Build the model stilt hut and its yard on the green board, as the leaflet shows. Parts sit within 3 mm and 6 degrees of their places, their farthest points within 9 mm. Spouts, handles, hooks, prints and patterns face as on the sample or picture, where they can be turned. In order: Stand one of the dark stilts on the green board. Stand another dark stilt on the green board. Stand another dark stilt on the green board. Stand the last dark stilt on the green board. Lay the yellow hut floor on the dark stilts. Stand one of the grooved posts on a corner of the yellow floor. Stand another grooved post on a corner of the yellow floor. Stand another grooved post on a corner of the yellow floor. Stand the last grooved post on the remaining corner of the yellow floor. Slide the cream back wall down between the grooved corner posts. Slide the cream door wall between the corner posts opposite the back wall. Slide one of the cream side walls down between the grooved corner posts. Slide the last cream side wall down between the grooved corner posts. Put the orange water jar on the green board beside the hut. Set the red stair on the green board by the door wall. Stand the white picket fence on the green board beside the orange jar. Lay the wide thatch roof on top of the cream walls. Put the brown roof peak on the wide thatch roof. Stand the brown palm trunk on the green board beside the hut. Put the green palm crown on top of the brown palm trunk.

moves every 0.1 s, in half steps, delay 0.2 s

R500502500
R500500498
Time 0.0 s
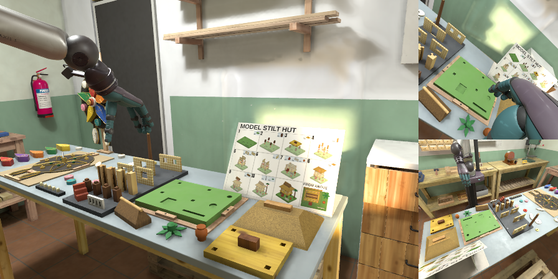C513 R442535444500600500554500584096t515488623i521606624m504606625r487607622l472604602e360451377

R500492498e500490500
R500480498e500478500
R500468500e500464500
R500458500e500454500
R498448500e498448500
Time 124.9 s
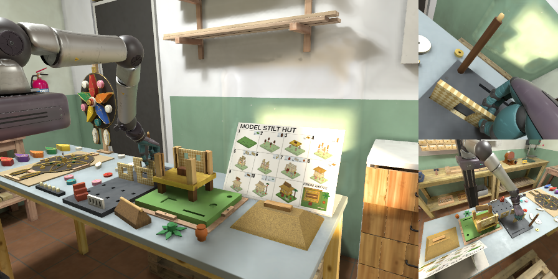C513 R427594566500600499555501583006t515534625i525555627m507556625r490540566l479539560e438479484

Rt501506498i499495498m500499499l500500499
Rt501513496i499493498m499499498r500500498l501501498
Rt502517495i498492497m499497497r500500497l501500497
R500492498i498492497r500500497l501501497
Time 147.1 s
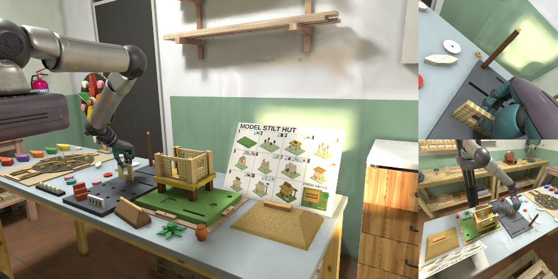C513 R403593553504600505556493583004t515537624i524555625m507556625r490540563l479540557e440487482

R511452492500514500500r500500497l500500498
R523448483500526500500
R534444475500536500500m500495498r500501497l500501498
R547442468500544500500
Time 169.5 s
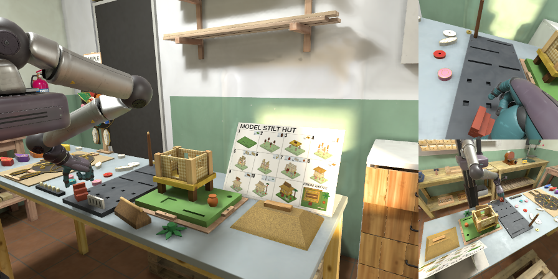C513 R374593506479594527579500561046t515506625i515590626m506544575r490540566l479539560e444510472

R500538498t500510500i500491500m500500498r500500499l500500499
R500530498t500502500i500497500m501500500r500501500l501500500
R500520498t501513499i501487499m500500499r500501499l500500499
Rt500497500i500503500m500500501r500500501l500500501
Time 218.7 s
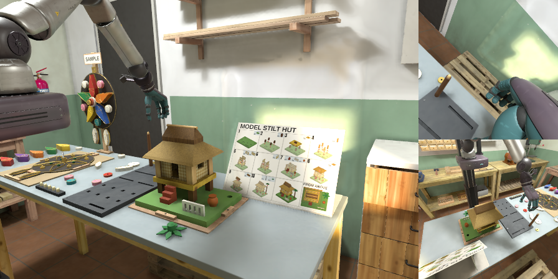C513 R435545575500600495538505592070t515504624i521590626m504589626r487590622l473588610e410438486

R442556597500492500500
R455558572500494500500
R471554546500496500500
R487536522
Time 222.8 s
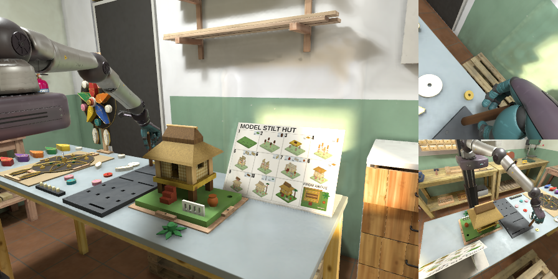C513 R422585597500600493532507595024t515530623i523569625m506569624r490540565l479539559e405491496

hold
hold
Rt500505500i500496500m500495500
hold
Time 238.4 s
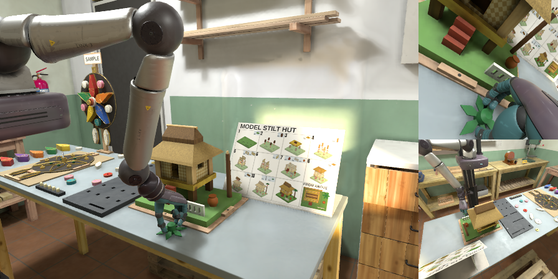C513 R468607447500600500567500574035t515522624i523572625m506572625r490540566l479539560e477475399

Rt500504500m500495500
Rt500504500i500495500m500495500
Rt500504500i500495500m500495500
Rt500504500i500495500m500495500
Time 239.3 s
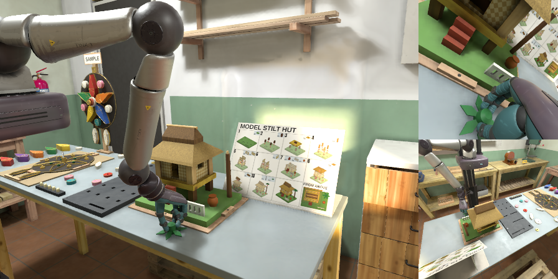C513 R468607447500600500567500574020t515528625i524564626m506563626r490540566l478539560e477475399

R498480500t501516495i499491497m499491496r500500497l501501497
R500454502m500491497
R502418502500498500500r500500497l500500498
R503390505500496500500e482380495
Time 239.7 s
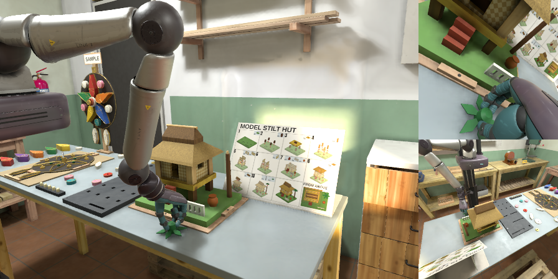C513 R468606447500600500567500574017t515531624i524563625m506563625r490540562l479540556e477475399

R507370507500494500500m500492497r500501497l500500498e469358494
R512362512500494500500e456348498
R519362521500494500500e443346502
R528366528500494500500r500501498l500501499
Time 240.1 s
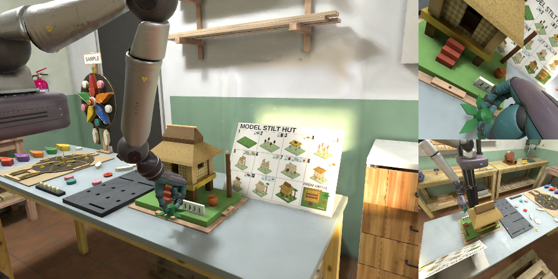C513 R469586448501600500566500575017t515531624i524563625m506563625r490541558l479540553e473451399

R544378543500494502500
R561394557500492502500
R578418576r499501499l500501499
R589442587500494500500
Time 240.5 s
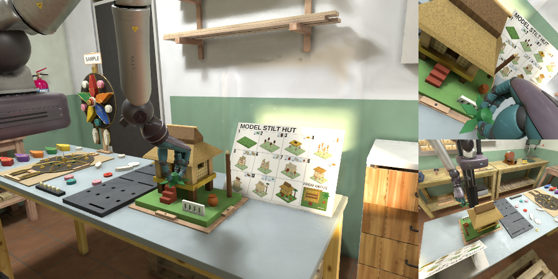C513 R473566452501600500563500577017t515531624i524563625m506563625r490542557l479541552e464432400

R596458594500494500500
R599464597500494500500
R601466597500494500500
R599468597500494498500
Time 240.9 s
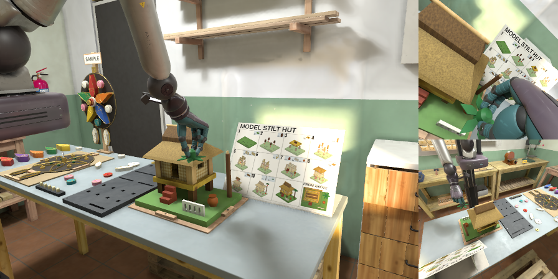C513 R489554468500600499560501580017t515531624i524563625m506563625r490542556l478542551e459424409

R600482595500494498500
R594500590500494498500
R571526569
R544542543500496500500
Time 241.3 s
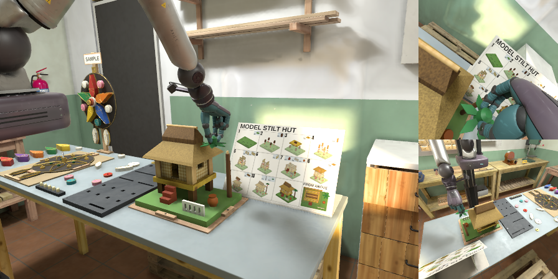C513 R506549484500600499557501582017t515531624i524563625m506563625r490542556l478542551e462429418

R518538517
R505522505
hold
hold
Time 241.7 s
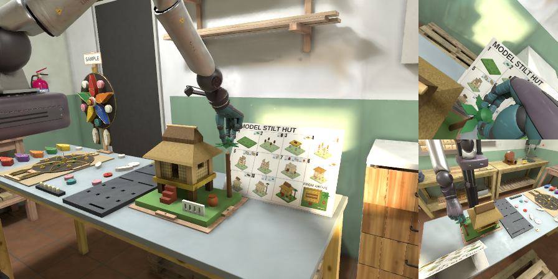C513 R514555492500600499555502583017t515531624i524563625m506563625r490542556l478542551e467436422

hold
R499506496503498496500
R499510494505496495500
hold
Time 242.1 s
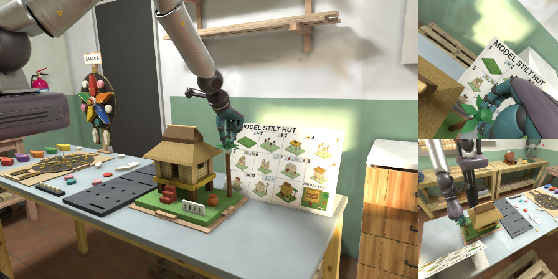C513 R514555492500600499555501583017t515531624i524563625m506563625r490542556l478542551e467437422

R499508496
R498510498
R498516500
R498520500
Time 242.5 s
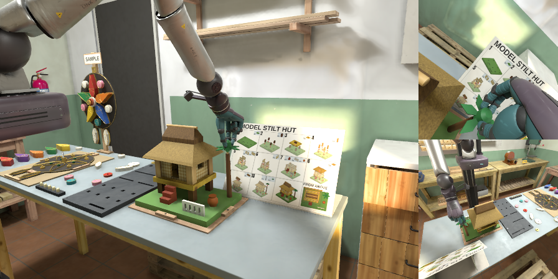C513 R514556491502600501554498584017t515531624i524563625m506563625r490542556l478542551e468438419

R498522500
R498524498
R498524498
R498518498
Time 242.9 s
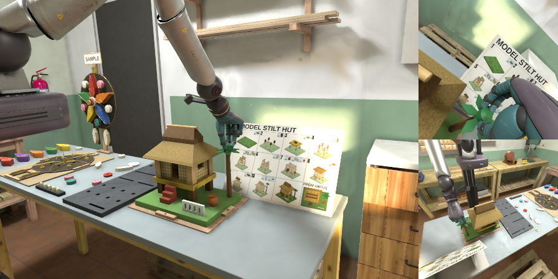C513 R514559492502600501554498584017t515531624i524563625m506563625r490542556l478542551e469441419

hold
hold
hold
R496506497t501508498i499495499m500496499
R496502497t501500500i500499500m500499500
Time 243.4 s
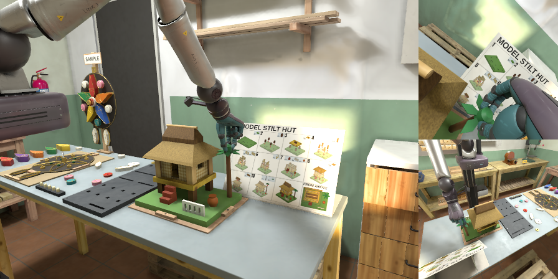C513 R514560492503600501554498584017t515531624i524563625m506562625r490542556l478542551e470442420

R498500498t500498500i500502500m500502500
Rt500496500i500504500m500504500
Rt500490500i500511500m500512500r500499502l500499501
R498498500t500490500i499511500m500512500r500498506l501497503
R498484500t500493500i499507500m500508500r500499505l501498505
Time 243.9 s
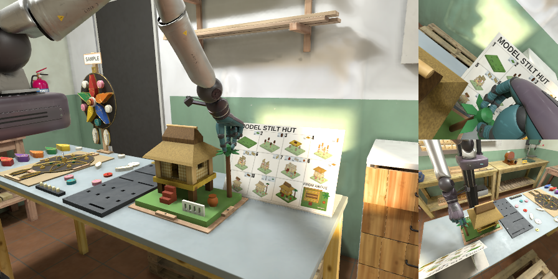C513 R514560491502600501554498584022t515528624i525565625m506564625r490542556l478542551e469441420

R498470500
R502456502r500500502l500500502
R503454507r500500502l500500502
R510466518r500500502
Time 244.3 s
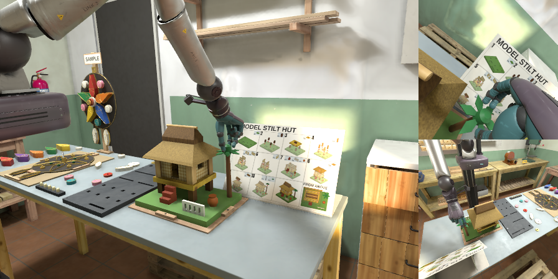C513 R514557492502600501554498584042t515518624i524575625m506575625r490541561l479539556e468438419

R514484528r500500502l501500502
R518502531r500500502
R516512529r500500502l501500502
R512520518
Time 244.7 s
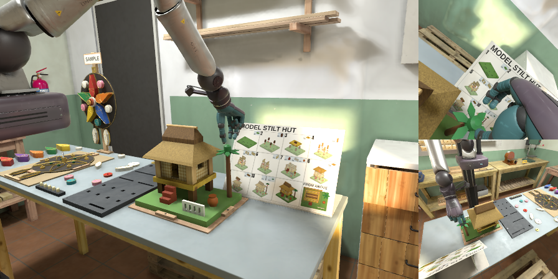C513 R515552494502600501554498584043t515518624i524575625m506575625r490541563l478539557e467436420

R505524509l500500501
R502526502r500499501
R500526500
R498526498
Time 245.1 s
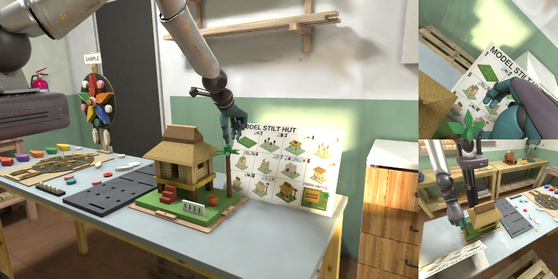C513 R518554498502600501554498584042t515518624i524575625m506575625r490541565l479539559e468440424

hold
R496516497
R496504497
R496494499t500499501
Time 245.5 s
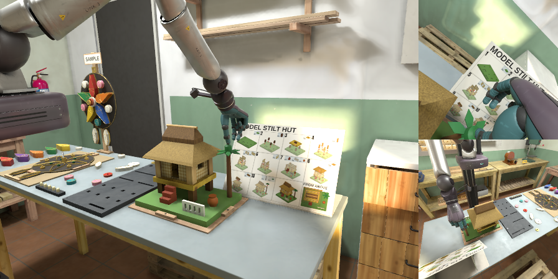C513 R518555498502600500554499584042t515519624i524575625m506575625r490540566l479539559e468440425

R496484499
hold
R498488498
Rt500501500
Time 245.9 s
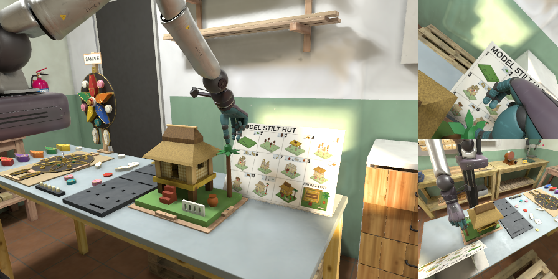C513 R518553498502600500554499584043t515518624i524575625m506575625r490540566l479539559e467439424

hold
hold
R497486495
R493470491
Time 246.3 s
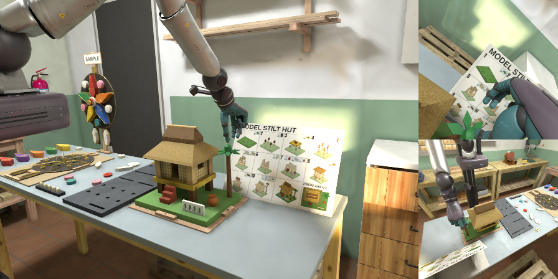C513 R518552498502600501554498584042t515518625i524575625m506575625r490540566l479539559e467438424

R486448482
R481440475
R482444473
R485458476
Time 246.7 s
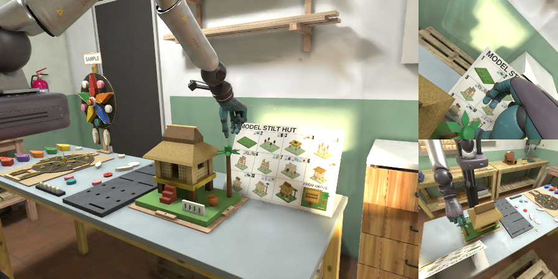C513 R517547497502600501554498584042t515518625i524575625m506575625r490540566l479539559e466435422

R488478484
hold
hold
hold
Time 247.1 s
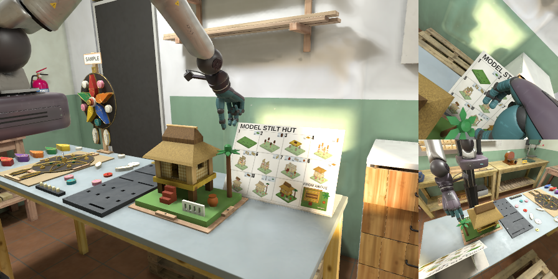C513 R515540493502600501554498584042t515518625i524575625m506575625r490540566l479539559e462428418

hold
hold
hold
hold
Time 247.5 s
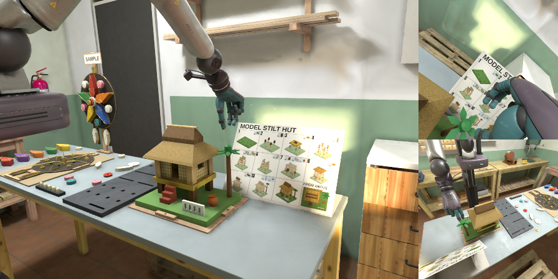C513 R514540493502600501554498584042t515518625i524575625m506575625r490540566l479539559e462428418

hold
hold
hold
hold
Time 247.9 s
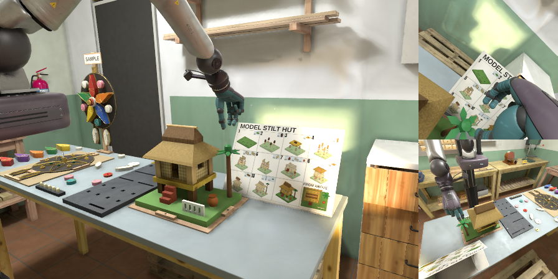C513 R514540493502600501554498584042t515518625i524575625m506575625r490540566l479539559e462428418

done
